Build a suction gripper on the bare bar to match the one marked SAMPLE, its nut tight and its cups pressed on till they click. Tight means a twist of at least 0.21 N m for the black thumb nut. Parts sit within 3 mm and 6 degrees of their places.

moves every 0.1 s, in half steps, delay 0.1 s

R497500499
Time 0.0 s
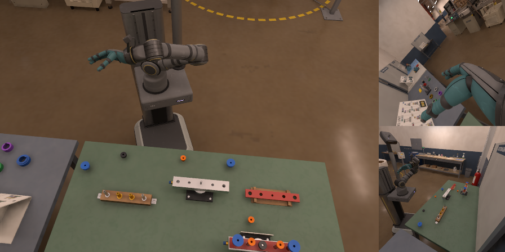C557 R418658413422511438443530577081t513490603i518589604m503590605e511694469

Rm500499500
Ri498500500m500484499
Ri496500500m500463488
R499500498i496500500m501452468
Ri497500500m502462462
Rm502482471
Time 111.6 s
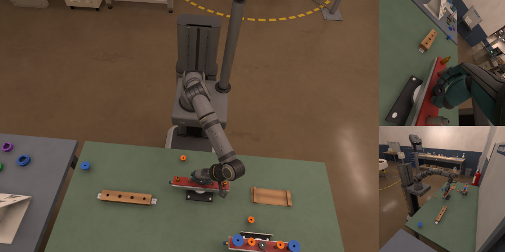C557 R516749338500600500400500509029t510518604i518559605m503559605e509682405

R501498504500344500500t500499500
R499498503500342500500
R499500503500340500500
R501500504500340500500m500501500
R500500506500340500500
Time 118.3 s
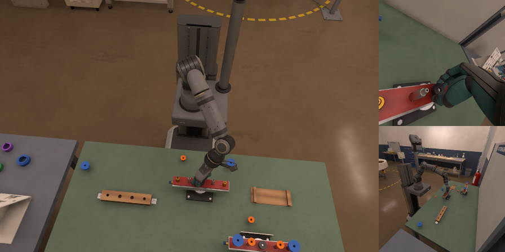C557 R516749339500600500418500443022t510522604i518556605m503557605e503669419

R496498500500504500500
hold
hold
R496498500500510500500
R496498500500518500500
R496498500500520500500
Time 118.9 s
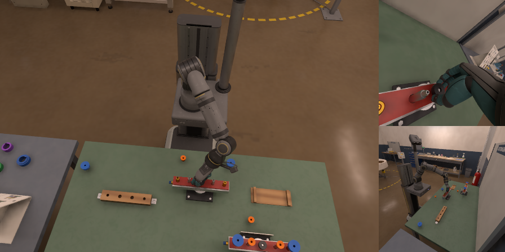C557 R516749339500600500416500446022t510522604i518556605m503557605e503670418

Rt509527489m500490496
hold
R496498501
hold
hold
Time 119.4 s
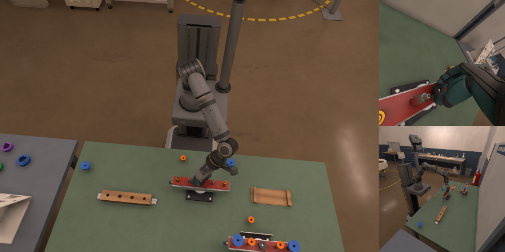C557 R516749339500600500412500452022t511522604i518556605m503557605e504670417

R496498501500510500500
R496498500500518500500
R496498500500518500500
hold
hold
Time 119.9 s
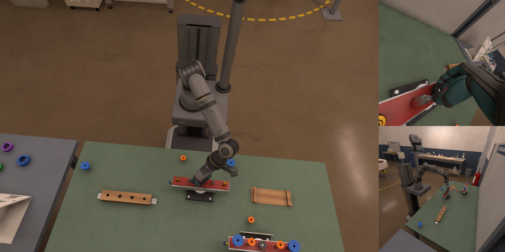C557 R516749339500600500409500458022t512522604i518556605m503557605e504671416

hold
hold
R496498501500512500500
R496498501500520500500
R496498500500520500500
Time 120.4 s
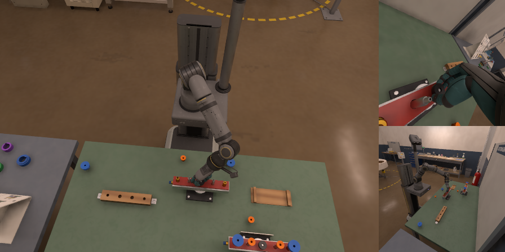C557 R516749339500600500407500463022t512522604i518556605m503557605e505672415

Rt509527490
hold
R496498501
hold
hold
R496498501500510500500
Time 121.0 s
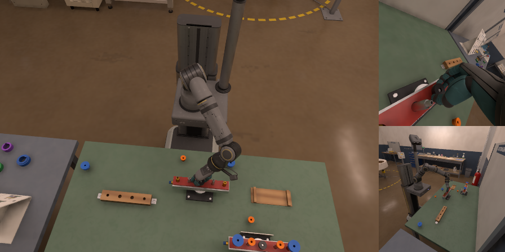C557 R516749338500600500405500468022t512522604i518555605m503557605e505673414

R496498501500518500500
R496498501500520500500
hold
hold
hold
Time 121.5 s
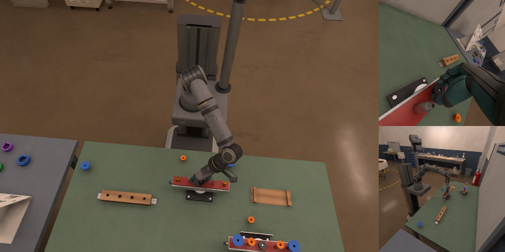C557 R516749338500600500403500476022t512522604i518555605m503557605e506674412

hold
R496498501500510500500
R496498501500518500500
R496498501500520500500
hold
hold
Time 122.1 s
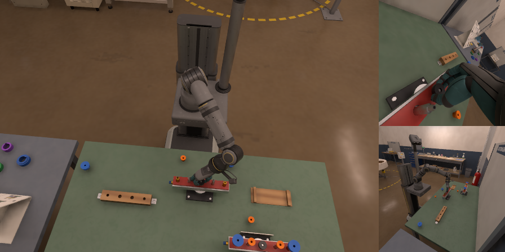C557 R516749338500600500401500483022t512522604i518555605m503557605e507676411

hold
hold
R496498501502512499500
R494498502502520499500
hold
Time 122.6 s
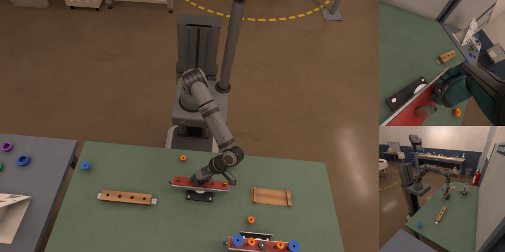C557 R516749338500600500401500489022t511522604i518555605m503557605e507677410

R494498502500514500500
hold
Rt511527489m501489496
hold
R497498503
Rt509521493i499490497m500492497
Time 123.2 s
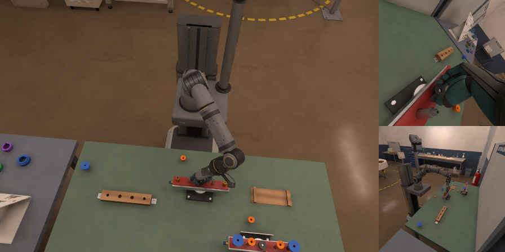C557 R516749338500600500400500493024t510521604i519556605m503558605e507677409

Rt503507499i499497499m500497499
Rt500499500i500501500m500501500
Rt500499500m500501500
Rt501498500i500502500m500502500
Rt501498500i500502500m500503500
Rt501493500i499506500m499507500
Rt502492500i499510500m499510499
Rt502494500i499510500m499511499
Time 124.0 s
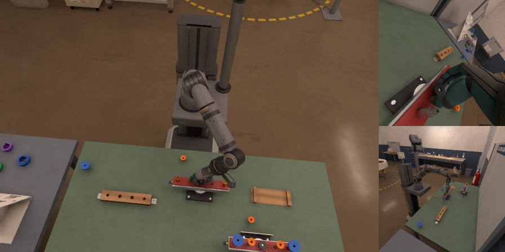C557 R517749339499600500400499494034t511515604i518562605m504561605e508678409

Rt502498500i499504500m499511499
Rm499511499
Ri500498500m499512500
Rm499512500
Rt501498500m499513500
Rt501497500
Rm499513499
Rt501496500m499513499
Rm499514499
Rt502495500
Rt501500500i500498500m500504500
R489492500t501502500m500501500
R491486499t501511498i500493499m500497499
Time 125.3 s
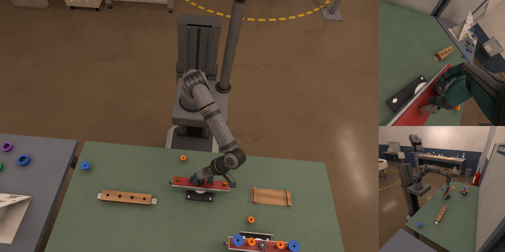C557 R517749339500600500400500494036t513516604i518565605m504563605e508678409

R493478498t502521495i499487498m500495499
R496474500499492498500t502523493i499486497m500495498
R496480500499458498500t499493501i500502501m500502501
R496488501499418498500t498488502i500506501
R496494501500384500500t499485504
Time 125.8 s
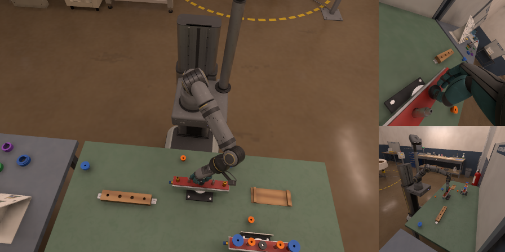C557 R516745338500600500402500479024t513523603i517559605m504560605e506674413

R497496503500366500500t500493501i500503500
R498498505500360500500
R500500504500358500500
R500500504500358500500
R500500504500366500500
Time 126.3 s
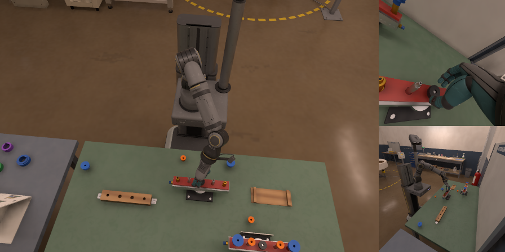C557 R516745339500600501455501411033t513516604i517562605m504562605e500664429

R498506501497400499500
R499512498
R499518498497474499500
R499518498t500502500i500499500m500497500
Rt500505500i500497500m500495500
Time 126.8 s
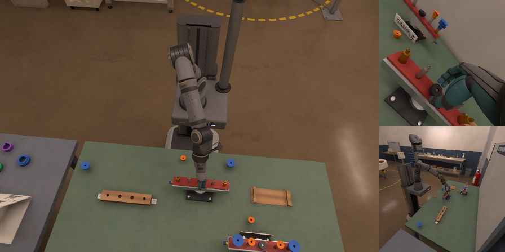C557 R516748339500600500497500400033t513517604i517562605m504562605e494664432

hold
Rt500504500i500497500m500495500
R500500500500502500500t500499500i500497501m500499500
Ri500497500
R500500500500506500500t500505499i500499500m500498499
R500502500500518500500t501516497i500492498m500494498
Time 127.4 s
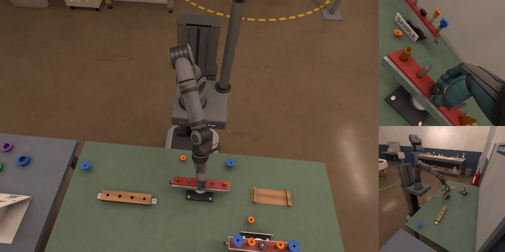C557 R516748339500600500497500400027t513519604i517558605m504558606e494664431

R500500500500532500500t502525493i500486496m500491497
R499500498500544500500t502522493m500491497
R497500499500550500500t502518494i499489496
R497500497500552500500t503516495i499491497m500492497
R497500497500554500500t504519494i499489497m500491497
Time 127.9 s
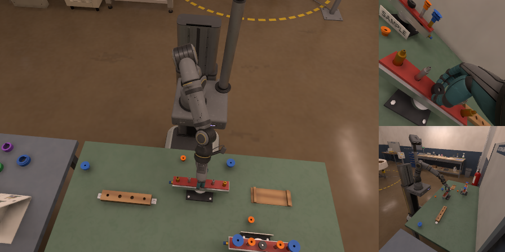C557 R516749339500600500472500404022t510522604i518556605m503557605e499664430

R497498499500554500500t506522493i499488497m500490497
R497498499498552501500t508524491i498487495m501490496
R496500500498540501500
Rt511524491
Rt513524491i498488496m500489496
